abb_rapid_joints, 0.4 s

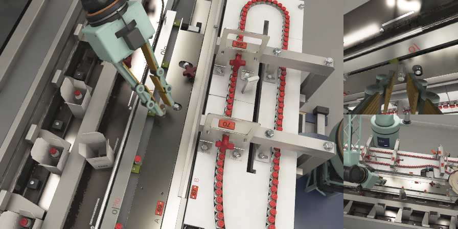R joints -2 48 93 19 72 22, 699 124 31, -51 30 -80, -52 -85 1, 26. Torso joints 145. Camera 610 474 709, 7 -43 -90, -98 -22 3
MoveAbsJ [-1.5,48.4,93.2,19.5,71.6,21.6], vmax, fine, tool0;
g_MoveTo 25.8;
Set_torso [144.7];

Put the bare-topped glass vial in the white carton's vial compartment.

MoveAbsJ [-4.7,40.9,103.6,15.5,53.5,30.0], vmax, fine, tool0;
